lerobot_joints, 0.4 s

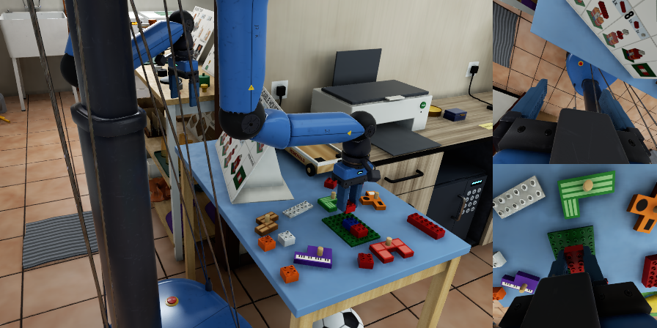R joints 19 -7 93 0 -85 -95, 371 -319 62, 0 0 -100, 97 -26 0, 30. L joints 2 -33 145 0 -112 -2, 223 222 247, 0 0 -100, 0 -100 0, 94. Torso joints 787. Base. Camera -453 -792 631, 61 65 -45, 74 -67 3
{"right_j1.pos": 19.4, "right_j2.pos": -6.8, "right_j3.pos": 92.5, "right_j4.pos": -0.2, "right_j5.pos": -85.4, "right_j6.pos": -94.6, "right_grip.pos": 32, "left_j1.pos": 2.4, "left_j2.pos": -32.7, "left_j3.pos": 144.8, "left_j4.pos": 0.0, "left_j5.pos": -112.1, "left_j6.pos": -2.4, "left_grip.pos": 100, "t1.pos": 786.7, "forward.pos": 0.0, "left.pos": 0.0, "turn_left.pos": 0.0}

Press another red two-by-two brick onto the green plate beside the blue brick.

{"right_j1.pos": 18.7, "right_j2.pos": -7.3, "right_j3.pos": 91.3, "right_j4.pos": -0.1, "right_j5.pos": -83.7, "right_j6.pos": -92.5, "right_grip.pos": 22, "left_j1.pos": 2.4, "left_j2.pos": -32.8, "left_j3.pos": 144.9, "left_j4.pos": 0.0, "left_j5.pos": -112.1, "left_j6.pos": -2.4, "left_grip.pos": 100, "t1.pos": 786.7, "forward.pos": 0.1, "left.pos": -0.1, "turn_left.pos": 0.0}
